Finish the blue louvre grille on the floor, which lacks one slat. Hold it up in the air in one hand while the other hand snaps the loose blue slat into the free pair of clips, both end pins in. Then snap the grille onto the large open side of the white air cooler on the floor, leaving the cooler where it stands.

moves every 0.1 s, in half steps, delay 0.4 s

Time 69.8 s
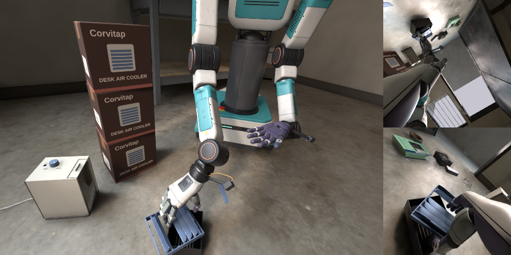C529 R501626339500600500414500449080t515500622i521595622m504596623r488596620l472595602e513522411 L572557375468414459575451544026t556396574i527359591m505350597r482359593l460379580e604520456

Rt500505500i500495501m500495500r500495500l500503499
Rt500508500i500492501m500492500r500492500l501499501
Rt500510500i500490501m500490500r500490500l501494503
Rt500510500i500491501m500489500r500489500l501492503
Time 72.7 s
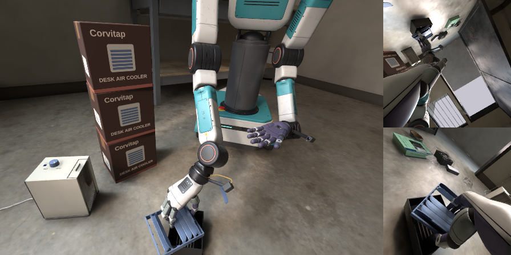C529 R501627339500600500414500449059t515510623i521584623m504583623r487584619l472577607e513522411 L572557375468414459575451544026t556396574i527359591m505350597r482359593l460379580e604520456

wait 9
Rt500533491
hold
hold
hold
hold
hold
Rt499533491
hold
hold
Rr501495500
hold
hold
Rt500533491
Rr500495500
hold
hold
R497472500499500502500e484514536
R499442502e473524567
R505418504e477522575
R508406507500498500500e479518569
R506400508e464510556
R509400511500496500500t501533491e443502538 L499498502
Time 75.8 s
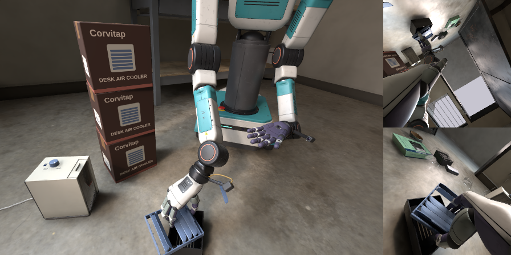C529 R500624339500600500414500449059t514510623i521584623m504583623r488584619l472577607e512523414 L572557375468414459575451544026t556396574i527359591m505350597r482359593l460379580e604520456

R517402517e434496524 L483498504e497498503
R526408525500496500500e452498524 L465500509e499498504
R535416536e482502532 L457500510500498500500e502498504
R543422545t502533491e500504537 L455498511e503498503
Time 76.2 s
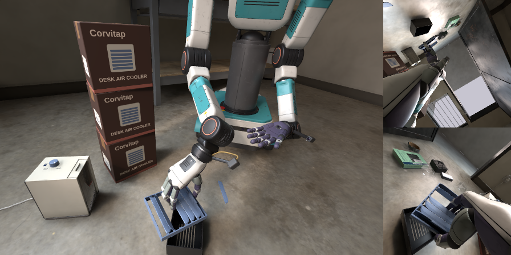C529 R502605340500600500414500448059t514510623i521584623m504583623r488584619l472577607e505527429 L572557375468414459575451544026t556396574i527359591m505350597r482359593l460379580e604520456

R544428550502498501500r500495500 L455498511e502500501
R547430552 L455500511e501500498
R549430553500498500500 L457500513e501502498
R550432552 L458498511e500502497
